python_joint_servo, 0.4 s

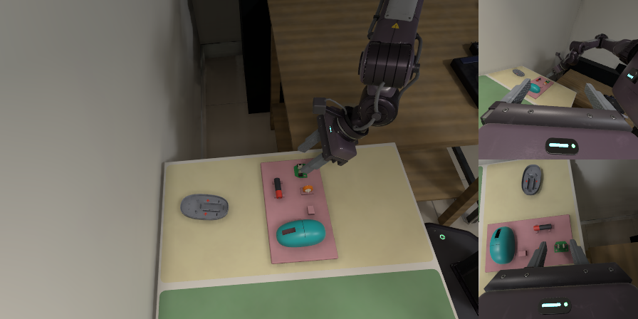R joints 108 71 -125 130 -58 -39 -27, 461 -283 73, 55 -12 -82, -21 -98 0, 46. L joints -37 58 33 137 -40 40 -113, 350 132 258, 21 -97 -7, -95 -22 20, 110. Torso joints 680. Camera 667 124 767, -7 -54 -84, -97 23 -6
right.servo_j([1.883, 1.232, -2.173, 2.276, -1.005, -0.672, -0.471])
right.gripper.move(0.046)
left.servo_j([-0.648, 1.011, 0.582, 2.395, -0.705, 0.697, -1.967])
left.gripper.move(0.110)
torso.move(0.680)

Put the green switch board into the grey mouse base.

right.servo_j([1.836, 1.234, -2.193, 2.241, -0.922, -0.698, -0.538])
right.gripper.move(0.039)
